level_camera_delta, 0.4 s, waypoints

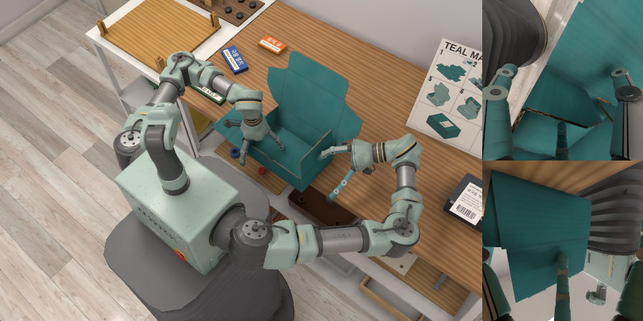R 102 1244 824, -96 27 12, -24 -48 -84, 138, tips 0 -111 127, 97 56 127, -7 4 147. L -95 1333 954, 4 100 3, -31 -2 95, 142, tips 0 83 147, 72 -41 146, -69 -42 147. Base. Camera 1346, -10 83 56, 99 12 0

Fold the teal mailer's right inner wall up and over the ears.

R491493493501502505501t500503502i500500500m497500501 L498512500497500504491t500494502i498500501m504506502 B500500500
